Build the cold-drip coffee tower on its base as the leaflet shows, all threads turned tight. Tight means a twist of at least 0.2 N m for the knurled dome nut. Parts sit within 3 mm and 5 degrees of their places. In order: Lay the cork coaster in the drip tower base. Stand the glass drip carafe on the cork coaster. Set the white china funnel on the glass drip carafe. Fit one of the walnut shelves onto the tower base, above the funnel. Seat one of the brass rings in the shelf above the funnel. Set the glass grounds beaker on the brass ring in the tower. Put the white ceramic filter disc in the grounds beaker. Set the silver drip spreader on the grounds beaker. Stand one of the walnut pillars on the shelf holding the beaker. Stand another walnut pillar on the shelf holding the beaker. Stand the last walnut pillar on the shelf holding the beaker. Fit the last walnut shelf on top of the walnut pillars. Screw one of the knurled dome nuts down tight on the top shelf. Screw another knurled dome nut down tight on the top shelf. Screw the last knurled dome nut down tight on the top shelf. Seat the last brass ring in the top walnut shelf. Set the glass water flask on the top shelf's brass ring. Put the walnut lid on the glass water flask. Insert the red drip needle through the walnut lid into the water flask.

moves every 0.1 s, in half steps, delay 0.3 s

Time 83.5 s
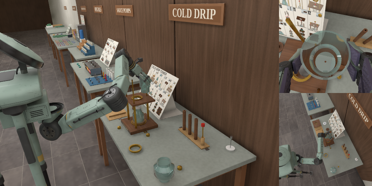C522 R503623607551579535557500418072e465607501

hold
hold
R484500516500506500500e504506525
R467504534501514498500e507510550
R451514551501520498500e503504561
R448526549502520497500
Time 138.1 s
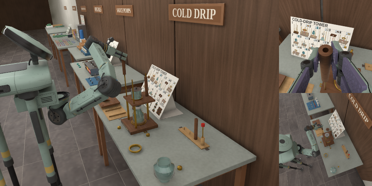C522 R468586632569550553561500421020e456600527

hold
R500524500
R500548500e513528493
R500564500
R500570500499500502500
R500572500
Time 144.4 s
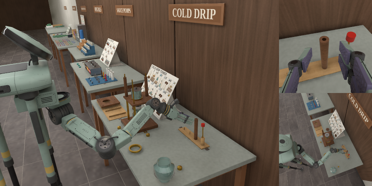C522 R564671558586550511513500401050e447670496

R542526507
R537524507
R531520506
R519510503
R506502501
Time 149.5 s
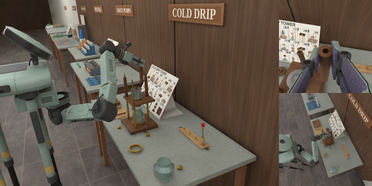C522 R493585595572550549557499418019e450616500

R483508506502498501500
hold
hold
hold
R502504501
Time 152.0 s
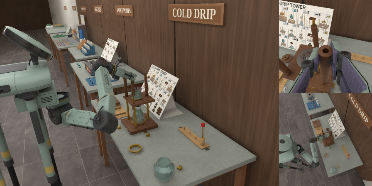C522 R482616599569550552561499421019e450637493

R498526499
hold
R500502500
hold
R500502500499500502517
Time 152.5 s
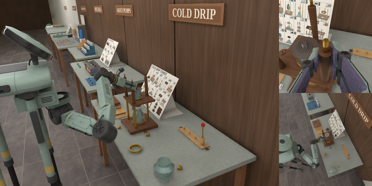C522 R482627599569550552561499421019e449644491

hold
hold
hold
hold
hold
R497498498
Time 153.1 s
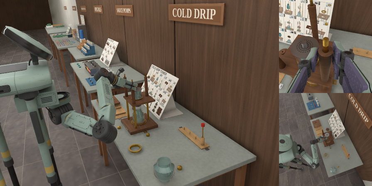C522 R482628599569551552561499421034e449644491

R483488489
R468476475
R452468471
R444472478498500503500
R433488509491504511500
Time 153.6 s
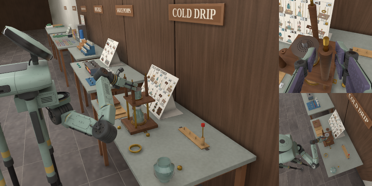C522 R480626597569551552561499421036e448643490

R430508544487506516500
R434528573485508519500
R443544587485508519500
R451552592485508519500e542420617
R458552593488508518500
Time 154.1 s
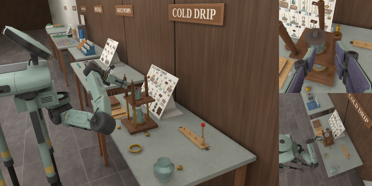C522 R464623600566559547558499419036e451625497

R458554596488508518500
R459556594488506518500
R459556594489506517500
R461556595489506517500e511484629
R460556597489506517500
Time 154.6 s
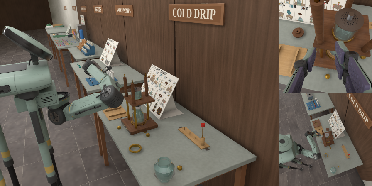C522 R452637624558574533552497415036e459607529

R461556595490506517538
R461556595490506517500
R462556593490506517500
R462556593490506517500
R461558595490506517500
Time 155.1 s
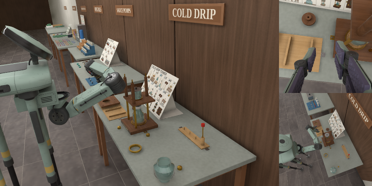C522 R442651649548585521547495412040e460605563

R463558596490504517500
R464558594492504518500e470554600
R466560595492506518500e464556594
R467562593495506518500
R469566593496504520500
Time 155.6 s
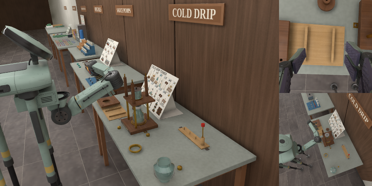C522 R432666673535593509542492410074e452614591

R474570588499502522500
R480574582501502523500
R486572570502502522500
R492560552504502518500
R497544535504502514500
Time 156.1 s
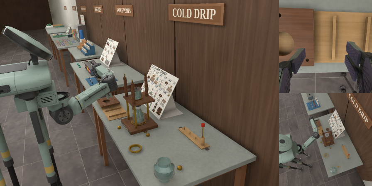C522 R424682697518598502539494408074e441628612

R499524518
R502510505
hold
hold
R502514501
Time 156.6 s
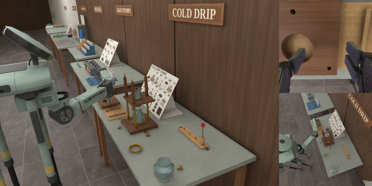C522 R422693707506600502537500407074e436635617

R502528501
R503538499500498500500
R504538497
R504534497
R501526498
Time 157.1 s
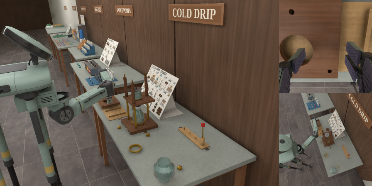C522 R422697707506600503538500407074e437637617

R500514500
R500504500
hold
R500500500500500500474
hold
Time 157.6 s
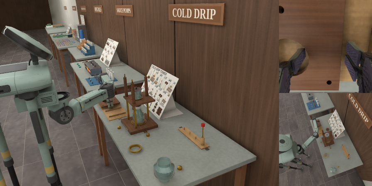C522 R423704707506600503538500408074e437640616

R500500500
hold
hold
hold
hold
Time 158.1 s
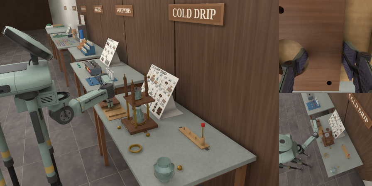C522 R423704707506600503538500408056e437640616

hold
R500496500500500500490
R500478500
R500456500
R500448500502500501500
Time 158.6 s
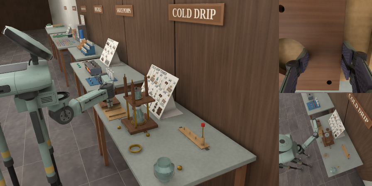C522 R423704706506600502538500408055e437640616

R500456500
R500474500
hold
hold
hold
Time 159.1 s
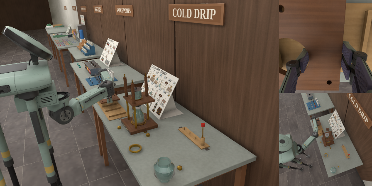C522 R423694706506600503538500408055e437635616

R508476498500498500500
R518448492497496501500
R529420484496496500500
R536408476496496500500
R542404470496494500500
R547400464496494500500
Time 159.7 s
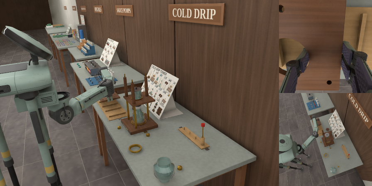C522 R425687705506600501540499408055e437630615

R549406456497494501500
R555408450499494502500
R556414444501494503500
R556420440503494504500
R555422434
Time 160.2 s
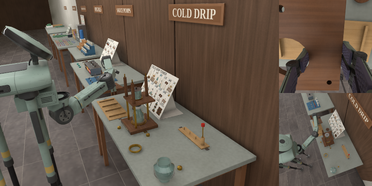C522 R437662696506600498545495411055e442618608

R556424433503496504500
R555424430503496504500
R554428432503496502500e524476445
R553426429504498500500
R553426429504498500500
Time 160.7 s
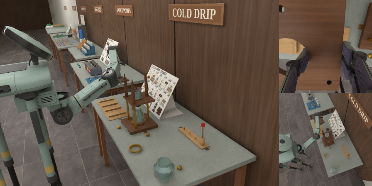C522 R452642679503600500549499413055e450609592

R550426430506498501500
R549426429509500500500
R549428424510502499500
R546432420510504499500
R546444418507504499500
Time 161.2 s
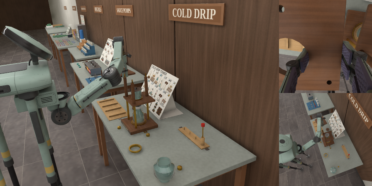C522 R465623661502600505551503414055e454602576

R548456413505504498500
R550472406505506498500
R548486401504506497500
R550500397499508497500
R551508400494510499500
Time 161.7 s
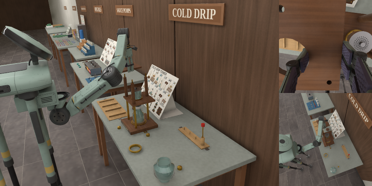C522 R478608639504599512549509413055e456597556

R548514405490510501500e493494434
R542516416488510500500e487486445
R531516435490508501500e488488459
R521516459492504502500e494496478
R511510481
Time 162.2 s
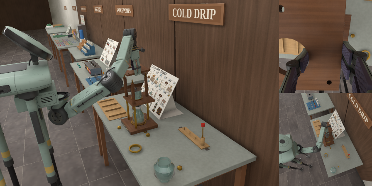C522 R490609614506599508542505409055e456597537

R503502495
hold
hold
R499502502501502498500
hold
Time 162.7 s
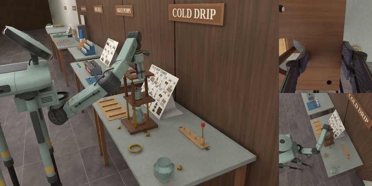C522 R494612606506600503539500408055e455596535

R498506499
R500508500
R500510500
R500508500
hold
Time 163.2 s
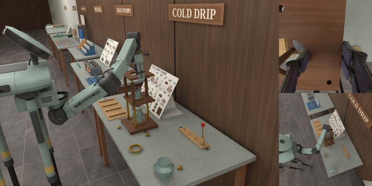C522 R494614606507600503539500408055e455597534

R500500500
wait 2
R500508500
R500518500500500500500
R500522500
R498518499
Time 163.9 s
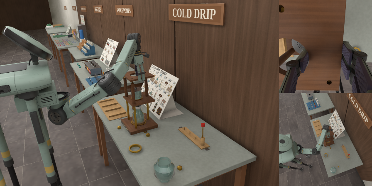C522 R494615606507600503539500408055e456598533

R498510499
hold
hold
R499500502500500500513
hold
